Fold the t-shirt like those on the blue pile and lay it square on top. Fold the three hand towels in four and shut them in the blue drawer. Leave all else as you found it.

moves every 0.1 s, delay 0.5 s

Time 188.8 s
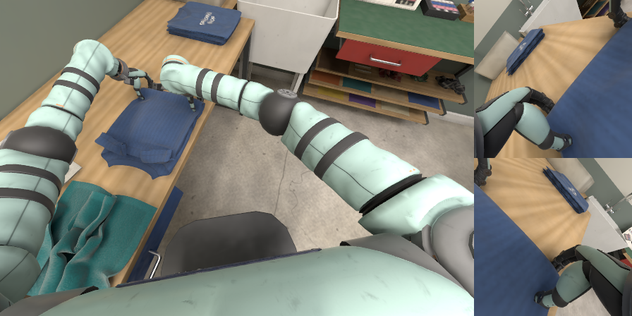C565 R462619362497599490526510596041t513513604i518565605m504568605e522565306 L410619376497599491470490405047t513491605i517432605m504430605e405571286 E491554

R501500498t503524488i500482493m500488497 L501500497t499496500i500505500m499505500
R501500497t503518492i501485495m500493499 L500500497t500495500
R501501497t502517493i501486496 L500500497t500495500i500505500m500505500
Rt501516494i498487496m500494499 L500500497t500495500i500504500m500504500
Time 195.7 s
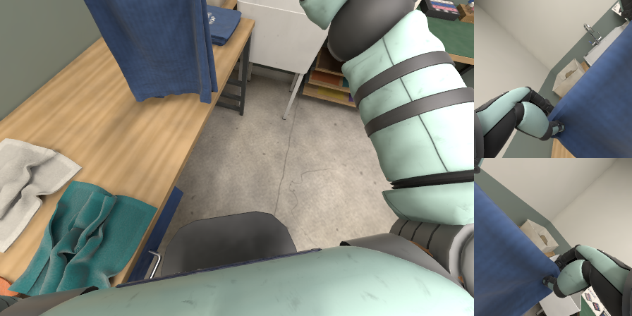C565 R476530371498593537493463593002t514535602i517549605m504550605e544529315 L423530366497593537506538408002t513471604i518455606m502456605e389542280 E491554

R518496516503492501500 L522496502503492500500
R516497515502493501500 L520497502502493500500
R514498513502494501500m500487493 L517498501502494501500
R512498511502495501500 L514498501502494501500
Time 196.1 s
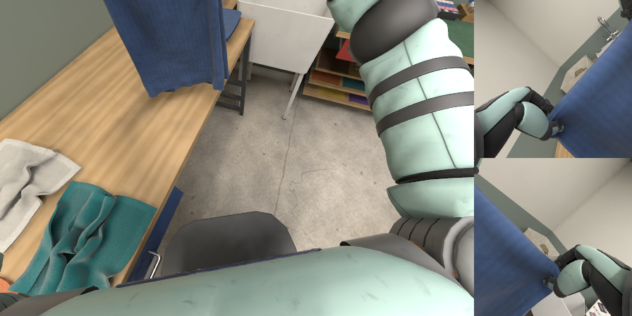C565 R484528380491591541481458589002t515535602i517549605m504550605e554531316 L432528368491590542519543412002t512471604i518455606m502456606e395540285 E491554

R509497508502495501500 L512498500502495501500
R507498505 L509498500501497501500
R504498502501499500500 L504498499
L501498498
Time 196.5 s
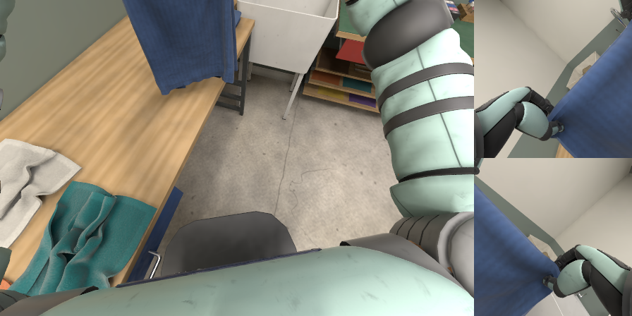C565 R491527387485589543471454584002t515535602i517549605m504550605e561534316 L441527370485589543529546416002t512471604i518455606m502456606e403538290 E491554

hold
hold
hold
hold
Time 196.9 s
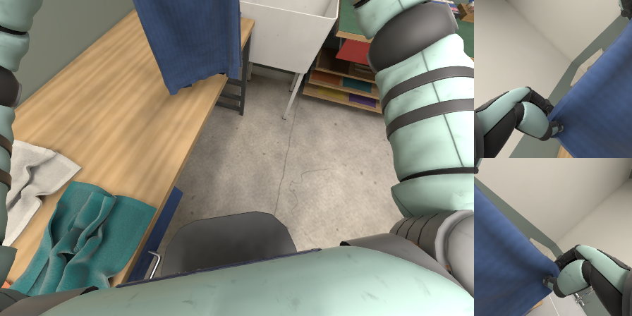C565 R494527391482588544467453581002t515535602i517549605m505550605e564535316 L446527371481588544533548419002t512470604i518455606m502456606e409537293 E491554

R499499498 L499499498
hold
hold
hold
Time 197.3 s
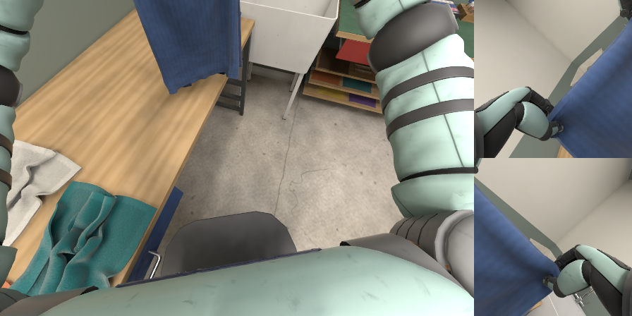C565 R495527391482588544466452581002t515535602i517549605m505550605e565535316 L446527371481588544533548419002t512470604i518455606m502456606e410537293 E491554

hold
hold
hold
hold
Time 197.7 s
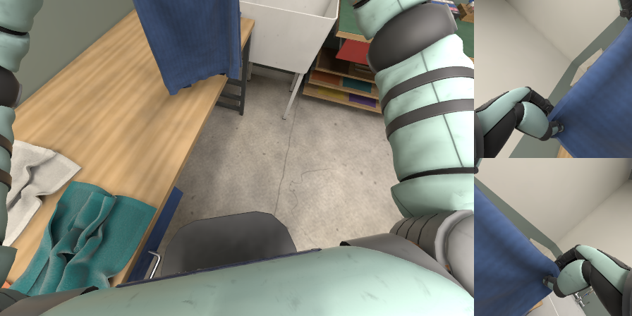C565 R494527391482588544466452581002t515535602i517549605m505550605e564535316 L445527371481588544533548419002t512470604i518455606m502456606e409537293 E491554

hold
hold
hold
hold
hold
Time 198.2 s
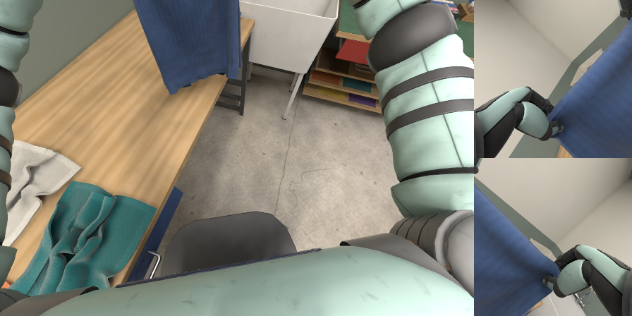C565 R494527391482588544467452581002t515535602i517549605m505550605e564535316 L445527371481588544533548419002t512470604i518455606m502456606e409537293 E491554

hold
B502497502
B505493504
B507489507
B510485509
B513481512
B516477515
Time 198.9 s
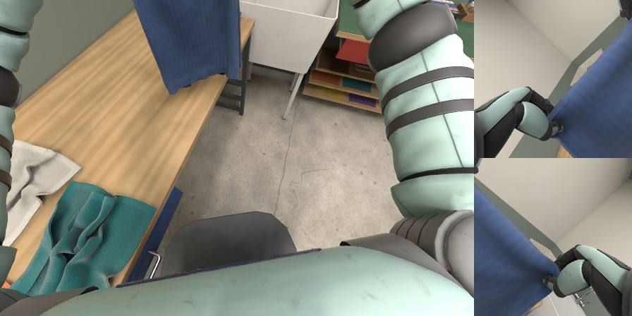C565 R494527391482588544467452581002t515535602i517549605m505550605e565535316 L445527371481588544533548419002t512470604i518455606m502456606e409537293 E491554

B519474517
B522470519
B524466522
B526463524
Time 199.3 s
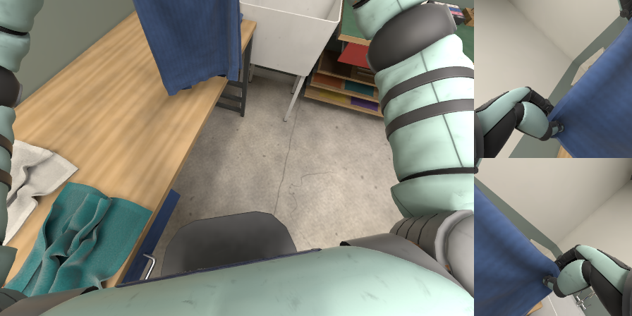C565 R494527391482588544466452581002t515535602i517549605m505550605e564535316 L445527371481588544533548419002t512470604i518455606m502456606e409537293 E491554

L502498499 B528460526
B531457527
B533455529
B535452531
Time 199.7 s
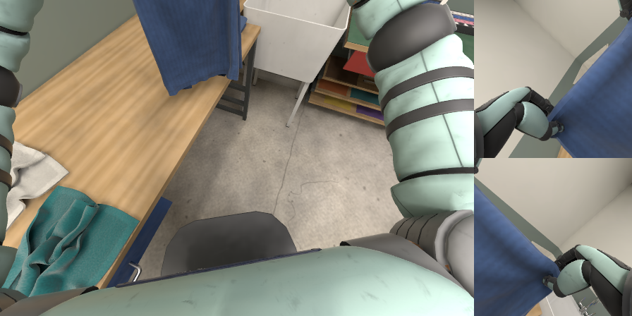C565 R494527391482588544466452581002t515535602i517549605m505550605e564535315 L445527371481588544533548419002t512470604i518455606m502456606e409537293 E491554

B536450533
B538448534
B539446535
B540444536
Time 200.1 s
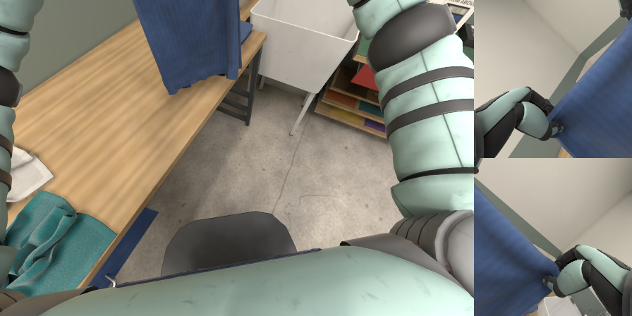C565 R494527391482588544467452581002t516535602i517549605m505549605e563535314 L445527371481588544533548419002t511470604i518455606m502455606e408537293 E491554

B541443537
B542443537
B543442538
B544441538
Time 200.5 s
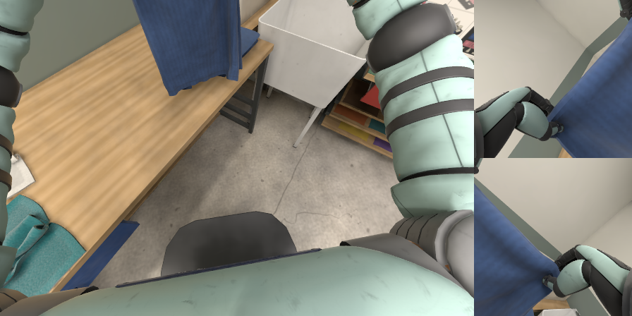C565 R494527391482588544467452581002t516535602i517549605m505549605e563535313 L445527371481588544533548419002t511470604i518456606m502455606e408537292 E491554

B543441538
B543441538
B543442538
B542442538
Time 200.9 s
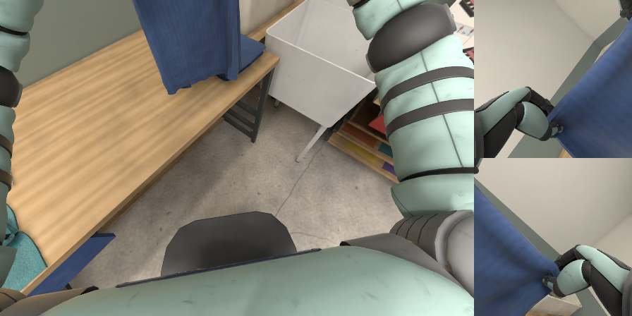C565 R494527391482588544467452581002t516535602i517549605m505549605e563535313 L445527371481588544533548419002t511470604i518456606m502455606e407537292 E491554

B541443537
B541445536
B540447535
Rt502531480 B538448534
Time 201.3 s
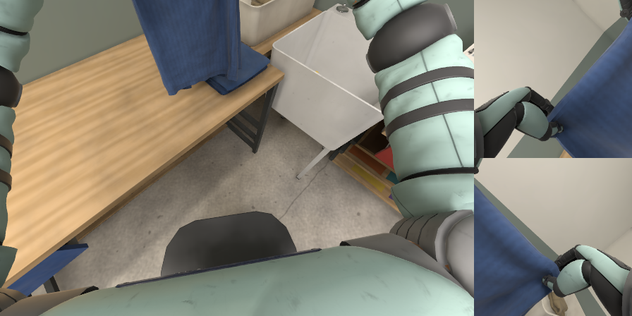C565 R494527391482588544467452581001t516535602i517549605m505549604e563535313 L445527371481588544533548419002t510470604i518456606m502455606e407537292 E491554

B536449533
B535451531
B533455529
B530458528
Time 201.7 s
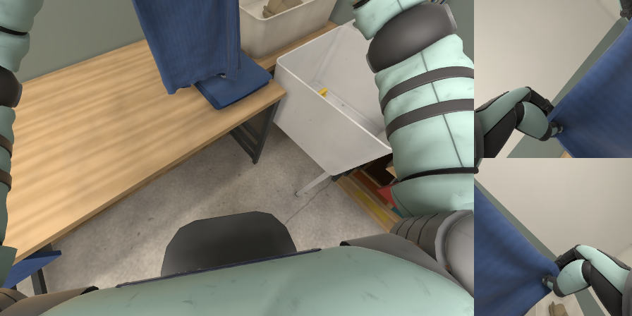C565 R494527391482588544467452581001t517535602i517549605m505549604e563535313 L445527371481588544533548419002t510470604i518456606m502455606e407537292 E491554

B528460526
B526463524
B524466522
B522470520
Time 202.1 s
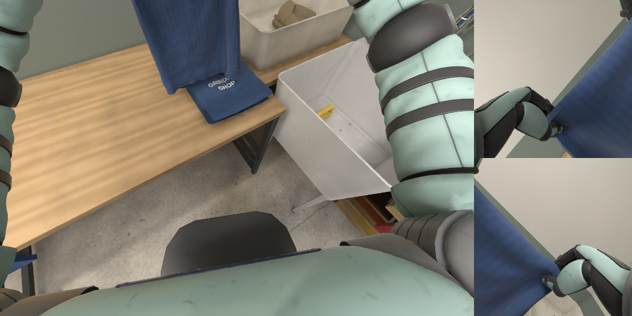C565 R494527391482588544467452581001t517535602i517549605m505548604e563535313 L445527371481588544533548419002t510470604i518456606m502455606e408537292 E491554

B519473517
B516477514
B513481512
B511485510
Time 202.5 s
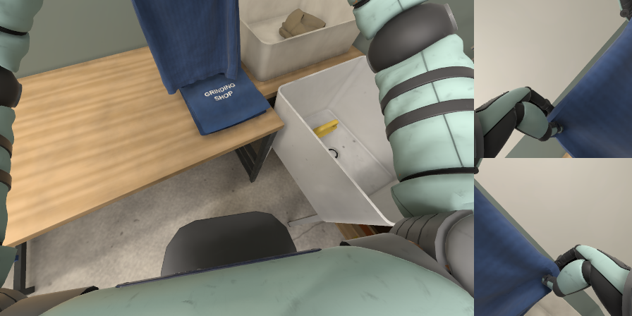C565 R494527391482588544467452581001t517535602i517549605m505548604e563535314 L445527371481588544533548419002t509470604i518456606m502455606e408537292 E491554

B508489507
B505493504
hold
hold
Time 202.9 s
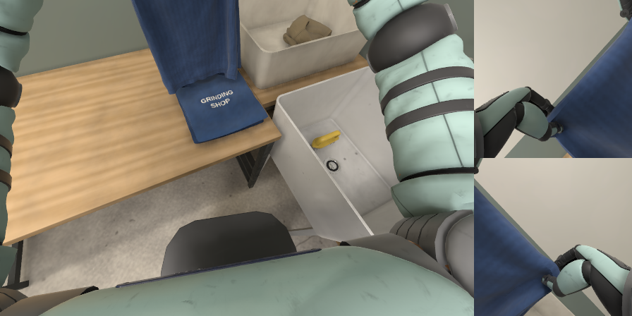C565 R494527391482588544467452581001t517535602i517549605m505548604e564535314 L445527370481588544533548419002t509470604i518456606m502455606e408537292 E491554

hold
hold
hold
hold
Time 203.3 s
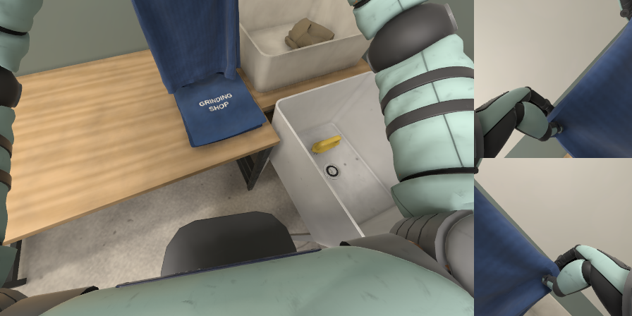C565 R494527391482588544467452581001t517535602i517549605m505548604e564535315 L445527370481588544533548419002t509470604i518456606m502455606e409537293 E491554

hold
hold
hold
R500498498
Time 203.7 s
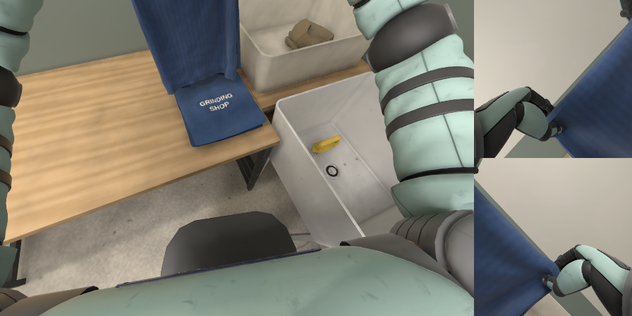C565 R494527391482588544466452581001t517535602i517549605m505548604e565535316 L445527371481588544533548419002t509470604i518456606m502455606e410537293 E491554

hold
hold
hold
hold
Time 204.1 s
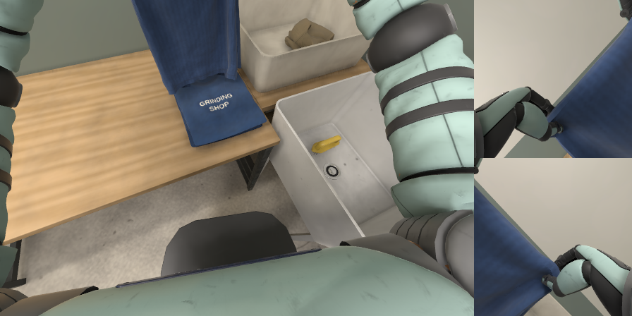C565 R494527391482588544467452581001t517535602i517549605m505548604e564535316 L445527371481588544533548419002t509470604i518456606m502455606e409537293 E491554

hold
R500498501501500501500 L499498501501500500500
R499498504502500501500 L498498504502499500500
R498498507503499501500 L497498508503499501500
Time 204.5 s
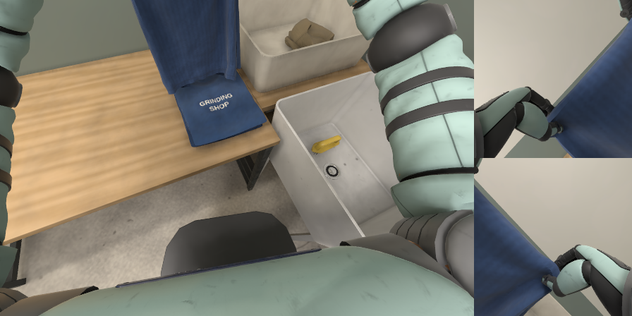C565 R494527391482588544467452581001t517535602i517549605m505548604e564535316 L445527371481588544533548419002t509470604i518456606m502455606e409537293 E491554

R498498510504500501500 L497498510504500501500
R497498511504500502500 L497498510504500501500t509461477
R496498511504500502500 L496498511504500502500
R497498511504500502500 L496498511505500502500
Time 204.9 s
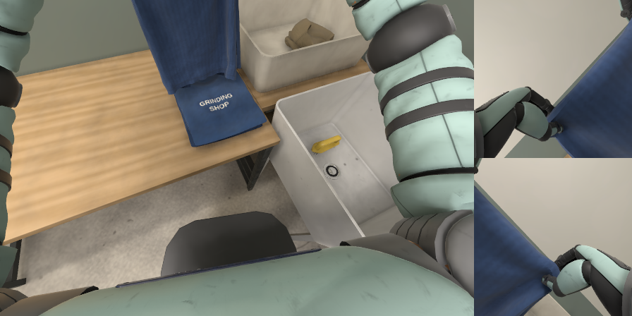C565 R494527392481587545467451581001t517535602i517549605m505548604e564535316 L445527372481587545533549419002t509470604i518456606m502455606e409537293 E491554

R497498511504500502500 L496498511505500502500m503516491
R497498511505500501500 L497498511504500501500
R497498511505500501500 L497498511504500501500
R497498511504500502500 L496498511504500502500
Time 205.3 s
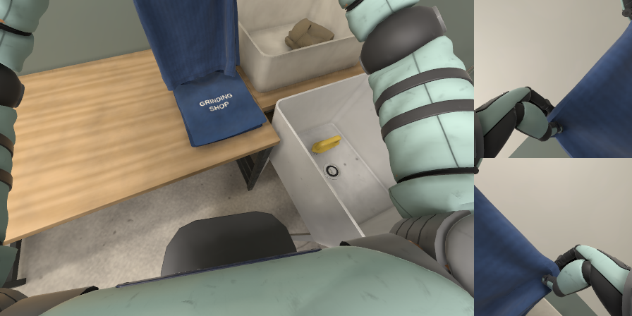C565 R493527397479585549468447578001t517535602i517549605m505548604e562536316 L444527377479585549533553422002t509470604i518456606m502455606e410537293 E491554

R497498511504500502500 L496498511504500502500
R497498511504500502500 L497498510504500501500t510461477
R497498510504500502500 L497498509504500501500
R498497507504500501500 L498498507504500501500m503517490
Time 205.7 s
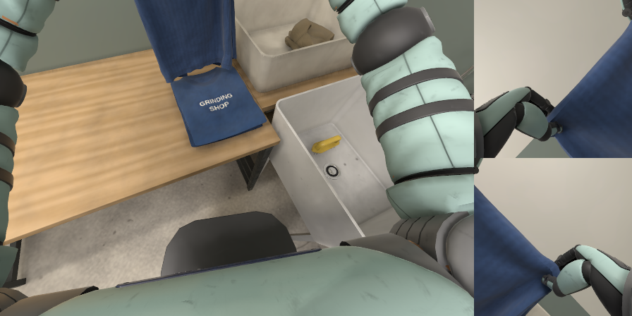C565 R491527403478581554469441575001t517535602i517549605m505548604e559536317 L442527383477581554531559425002t509470604i518457606m502454606e411537294 E491554

R498498504 L499498505503500501500
R500498501501500501500 L499498502
hold
hold
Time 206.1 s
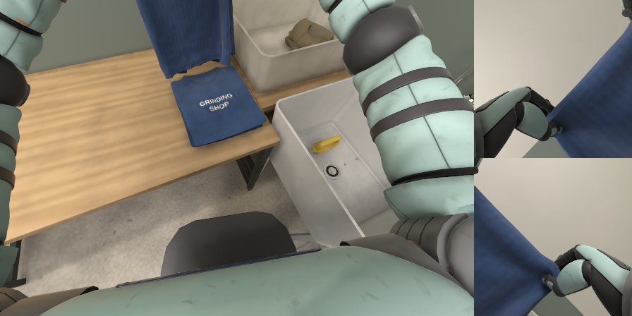C565 R489527409475577559470436571001t517535602i517549605m505548604e554536317 L440527389476577558530563429002t509470604i518457606m502454607e412537294 E491554

Li496527484
hold
hold
hold
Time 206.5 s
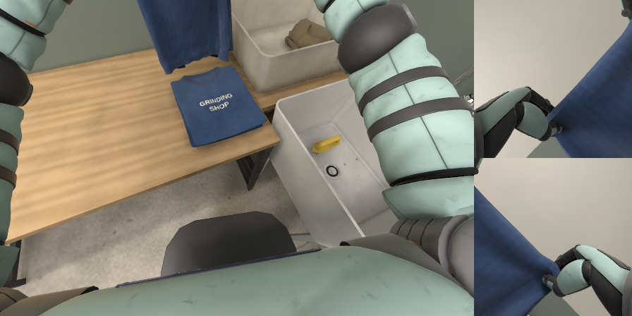C565 R489526412474575561471434569001t517535602i517549605m505548604e552536317 L439527391475575561529566431002t509470604i518457606m502454607e413537294 E491554

hold
hold
hold
R500498498
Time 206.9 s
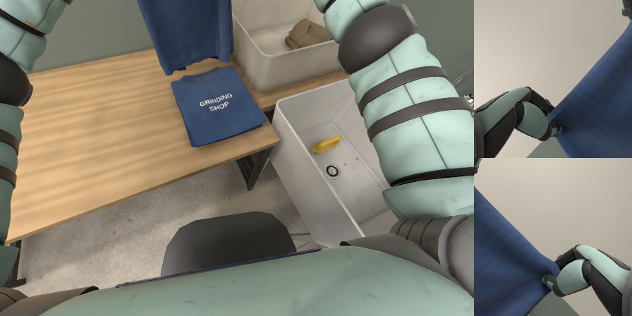C565 R489526412474575561471434569001t517535602i517549605m505548604e552536317 L439527391475575561529566431002t509470604i518457606m502454607e413537294 E491554

hold
hold
hold
hold
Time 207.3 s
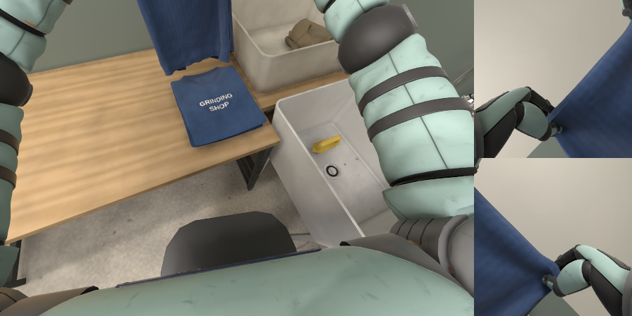C565 R489526412474575561471434569001t517535602i517549605m505548604e552536317 L439527391475575561529566431002t509470604i518457606m502454607e413537294 E491554

hold
hold
hold
R500502499 L500501499
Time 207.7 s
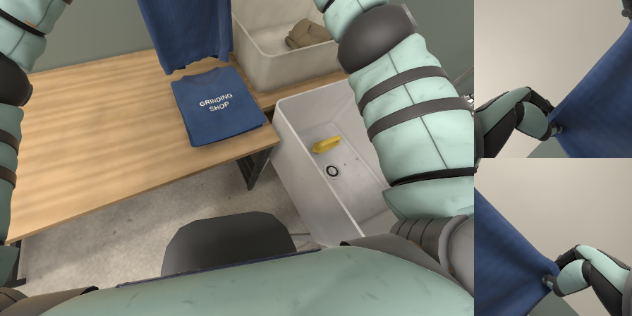C565 R488526412474575561471434569001t517535602i517549605m505548604e552536317 L439527391475575561529566431002t509470604i518457606m502454607e413537294 E491554

R500506500 L499505501
R500509501 L499509502
R500510501500501499500 L500511501499500500500
R500512500 L500512500
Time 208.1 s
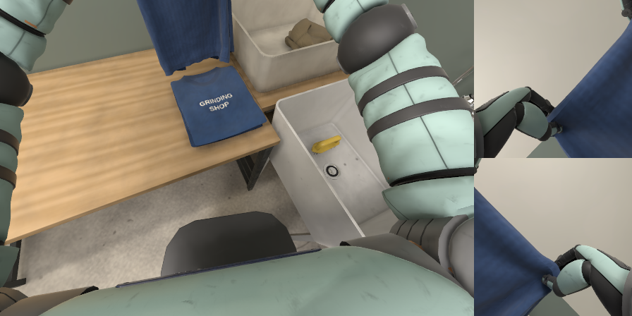C565 R488526412474575561471434569001t517535602i517549605m505548604e552536317 L439527391475575561529566431002t509470604i518457606m502454607e413537294 E491554

R500513498499500500500 L500512498e499505500
R502513494 L501512494499500499500e497505499
R504512489499500500500 L503512490
R506513484498500499500 L506513485499500499500
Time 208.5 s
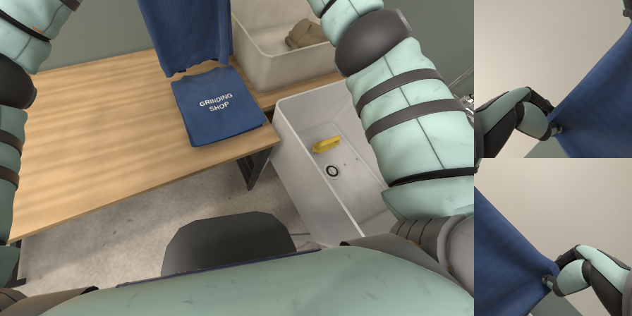C565 R488530413475575561471434570001t517535602i517549605m505548604e551537317 L439530392475575561529566430002t509470604i518457606m502454607e413538294 E491554

R508513482 L507513482498500499500
R507513481499500500500 L507513481
R507513482498500500500 L507514482498500500500
R507514483498500499500e515509498 L506513483
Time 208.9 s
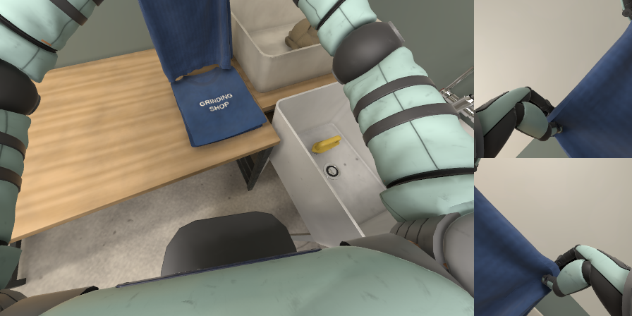C565 R488537412475576560471435570001t517535602i517549605m505548604e553541317 L439536391475577559530564429002t509470604i518457606m502454607e412541294 E491554

R506514483498499499500 L506513483499500499500
R506513483 L506514483498500499500e496510497
R507513483498500499500 L507513483498500499500e498509498
R507513483 L506513483498500499500e499511498
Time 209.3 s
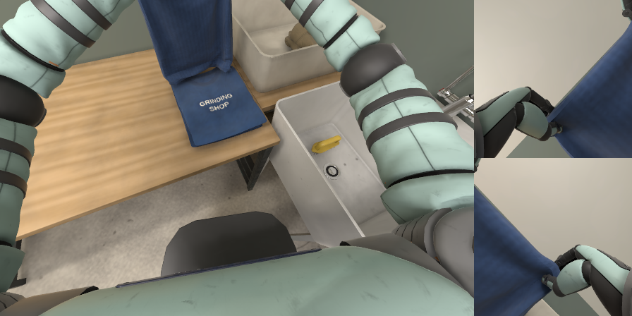C565 R491543405476578558471437572001t517535602i517549605m505548604e561548317 L442543384476578558530563428002t509470604i518457606m502454607e408547293 E491554

R506513483498500499500 L506513483e499512497
R506514483 L506514483498500500500e499512497
R506514483498500500500 L506514483498500499500e500512498
R507514484498500499500 L506514484e500513498
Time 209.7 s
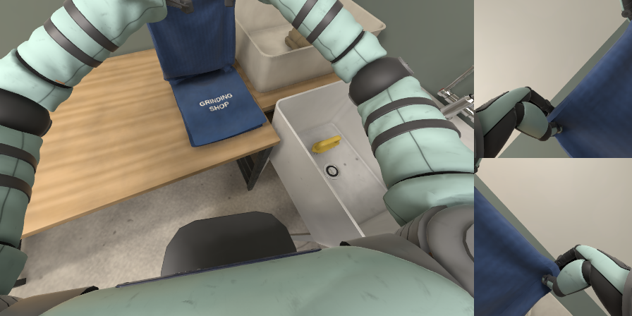C565 R494550398477579556469439573001t517535602i517549605m505548604e568553315 L445550377477580556531560426002t509470604i518457606m502454607e406552291 E491554

R506514484498500499500 L506514484498500499500e501513497
R506514483 L506514484e502512497
R506514483498500499500 L506514483498499500500e502512497
R506514484 L506515483498499500500
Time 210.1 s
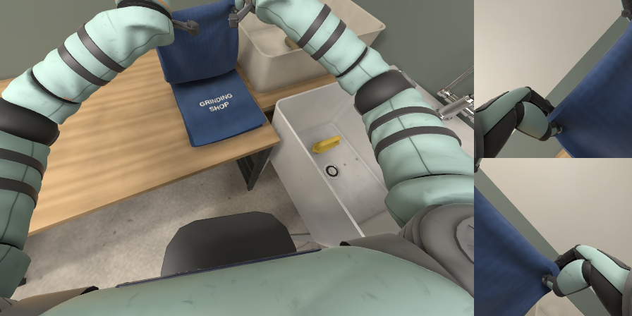C565 R497557391478581554469441575001t517535602i517549605m505548604e574558313 L448557370478581554531558425002t509470604i518457606m502454607e405558290 E491554

R506514484498500499500 L506514484498500499500
R506515484 L506514484
R506514484 L506514484499500499500
R506514484499500500500 L506514483498500499500t510460476
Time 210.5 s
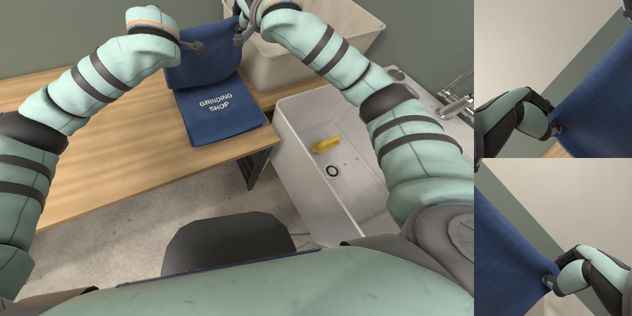C565 R500564384479582553468443576001t517535602i517549605m505548604e579563311 L451564364479583552532556424002t509470604i518457606m502454607e405563288 E491554

R506514484498500500500 L506514483
R506514484 L506514484
R506514483 L506514484i496527484e502511495
R506514483 L506515483e502511494
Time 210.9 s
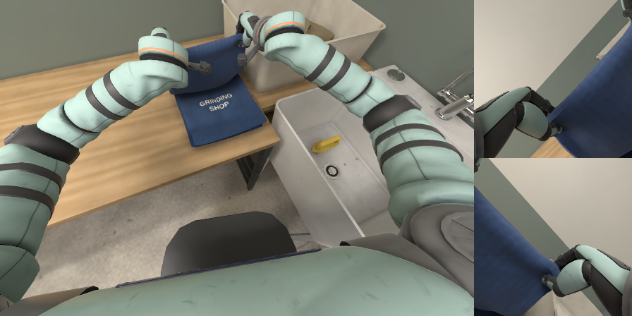C565 R502571377480584551468445577001t517535602i517549605m505548604e584567307 L453571357479584550532554422002t509470604i518457606m502454607e406570286 E491554

R505514484 L506515483e503513493
R505514484 L506514483e503514493
R506514484 L505514484e503514493
R506514485 L505513485e503513493
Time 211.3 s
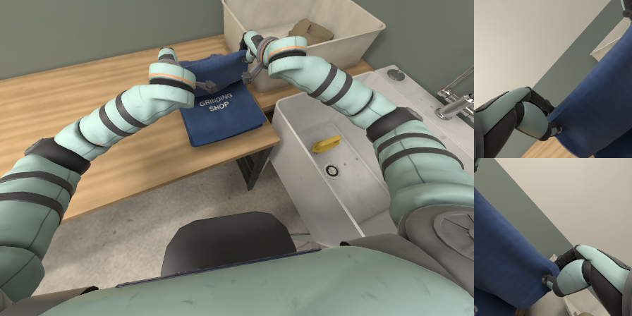C565 R505578371479585549468447578001t517535602i517549605m505548604e588572304 L456578350480585549533553422002t509470604i518457606m502454607e407577284 E491554

R505513485 L506512485e503511493
R505511486 L505511486
R504510488 L504510487
R503508489 L503509489
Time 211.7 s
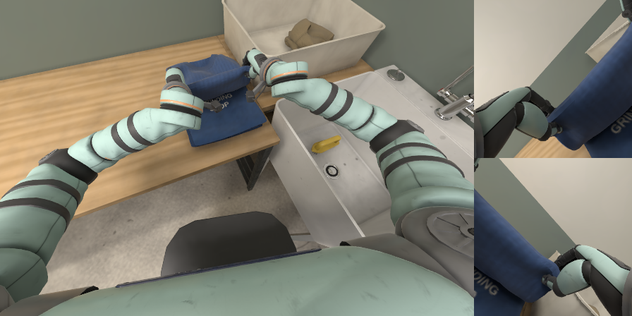C565 R508585364479585549468447578001t517535602i517549605m505548604e592577299 L459585343480585549533553422002t508471604i518457606m502454607e408584281 E491554

R503507491 L503507491
R503506492500500499500 L503505492
R502504493 L502504493
R501501496
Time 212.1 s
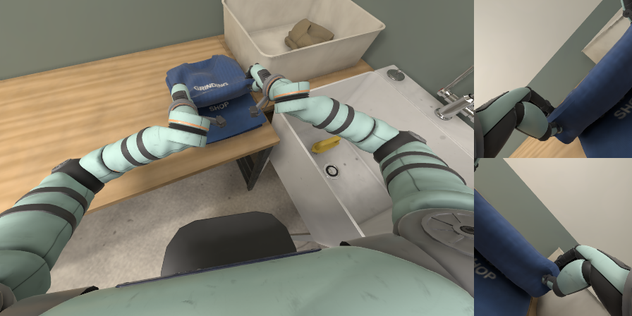C565 R510592358479585549468447578001t517535602i517549605m505548604e596581294 L461591337480585549533553422002t508471604i518457606m502454607e410589277 E491554

hold
hold
hold
hold
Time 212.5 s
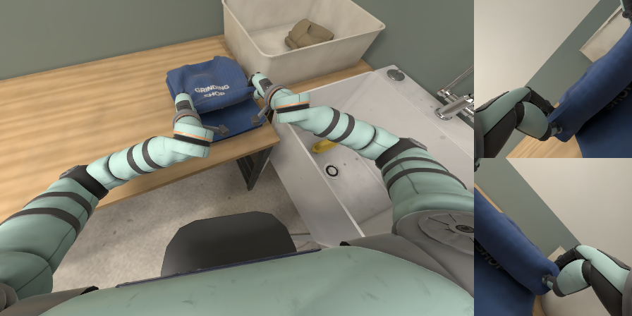C565 R512595354480585549468447578001t517535602i517549605m505548604e598583291 L463595334480585549533553422002t508471604i518457606m502454607e411593275 E491554

hold
R499498500
hold
hold
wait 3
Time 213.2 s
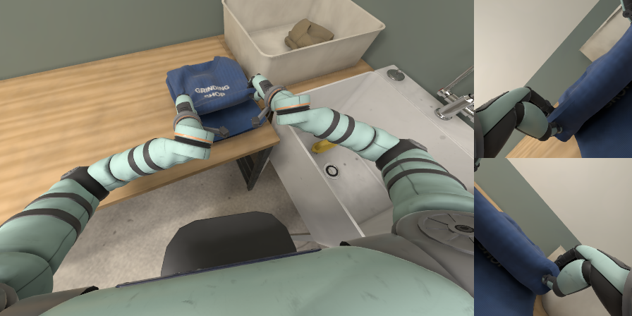C565 R512596354480585549468447578001t517535602i517549605m505548604e598584291 L463595333480585549533553422002t508471604i518457606m502454607e411594274 E491554

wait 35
R500499498 L500499498
R501500496500499500500 L500501497
R502501493e505497498 L501503495
R503503491 L502505492
R503505490500500501500 L503506489
R503506490501500501500 L503506489501500500500
R504507489 L503506489e500503497
